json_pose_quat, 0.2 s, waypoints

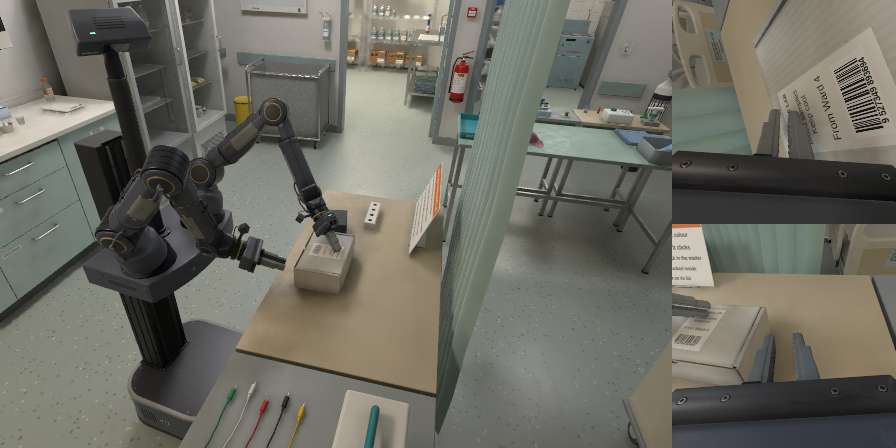R 479 -37 987, 88 31 -37, 33 -94 0, 18. L 582 185 923, 65 -47 -60, -51 31 -80, 8. Base. Camera 946 -900 1771, -27 79 -55, 94 34 3
{"right": {"position": [0.479, -0.037, 0.987], "rotation": [0.094, -0.816, -0.140, -0.552], "gripper": 0.018}, "left": {"position": [0.582, 0.185, 0.923], "rotation": [0.193, -0.427, 0.786, -0.404], "gripper": 0.008}, "base": [0.000, 0.000, 0.000]}

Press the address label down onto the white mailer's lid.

{"right": {"position": [0.480, -0.037, 0.986]}, "left": {"position": [0.582, 0.186, 0.927], "rotation": [0.190, -0.428, 0.787, -0.402], "gripper": 0.010}}
